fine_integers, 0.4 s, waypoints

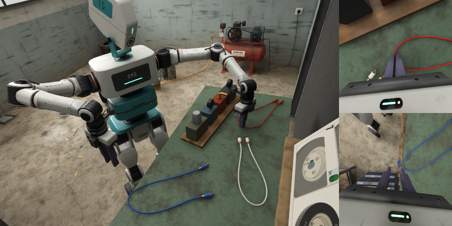R 460 -260 197, 0 0 -100, 89 45 0, 34. L 479 471 20, -3 -1 -100, -17 99 0, 5. Base. Camera 1117 -284 853, -72 35 -60, 50 86 -11
45973,-26020,19745,-16468,-26741,0,3392,47872,47051,2014,2677,-30949,41,516,0,0,0

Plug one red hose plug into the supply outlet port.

45932,-26035,19761,-16465,-26748,-6,3392,47882,48537,16984,2336,-31704,-565,4,-1,-3,-1
